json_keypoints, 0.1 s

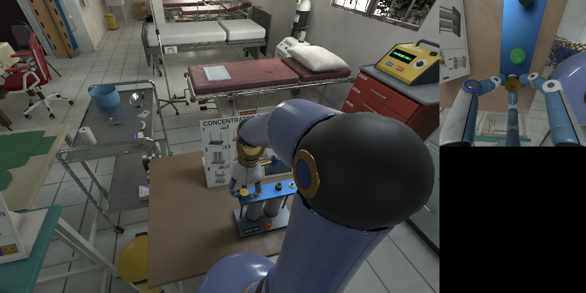R 374 -31 196, -1 0 -100, -93 38 1, 28, tips 0 -22 147, 19 11 147, -19 11 146. Base. Camera 21 132 760, 71 -16 -69, -23 -97 0
{"arm": {"points": [374.8, -31.1, 316.1, 396.0, -40.1, 196.0, 351.7, -22.0, 196.3], "thumb": [0.0, -21.6, 147.1], "index": [19.4, 10.9, 147.3], "middle": [-18.8, 11.3, 146.5]}, "base": [0.0, 0.0, 0.000]}

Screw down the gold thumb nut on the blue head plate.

{"arm": {"points": [374.9, -31.5, 316.0, 384.5, -42.0, 195.9, 363.7, -20.2, 196.1], "thumb": [0.0, -13.6, 143.1], "index": [8.3, 4.9, 142.3], "middle": [-10.8, 6.3, 142.5]}, "base": [-0.1, 0.1, 0.000]}
